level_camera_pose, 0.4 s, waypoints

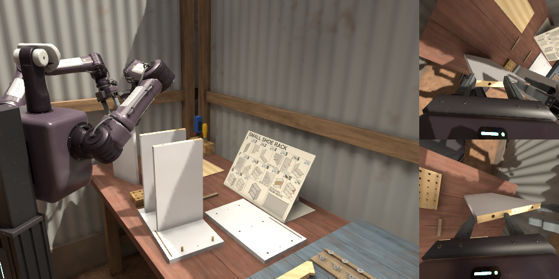R -373 373 1447, -32 92 22, -76 -39 53, 66. L -480 358 1539, 34 93 -17, 83 -38 -41, 66. Base. Camera 711, 0 31 95, 100 -1 0
R407593612468592522424461553066 L380590635534593483583462459066 B500500500

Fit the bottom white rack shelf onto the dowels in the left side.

R406594612468592522424461552065 L380589635535592483582461459065
